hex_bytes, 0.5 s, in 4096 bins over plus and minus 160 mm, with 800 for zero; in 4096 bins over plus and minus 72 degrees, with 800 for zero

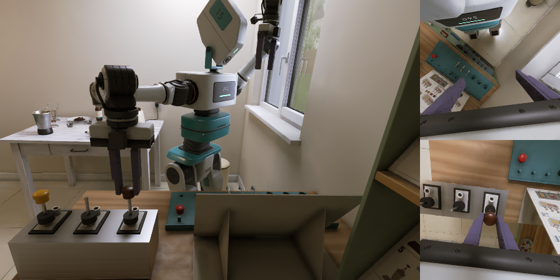R -187 299 463, 0 100 0, 100 0 4, 31. L 246 -7 1023, 0 100 0, 59 0 81, 128. Base. Camera 539, 2 33 94, 100 -5 0

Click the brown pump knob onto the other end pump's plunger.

7FD8028D8800800800D61800800800800800800000800800800
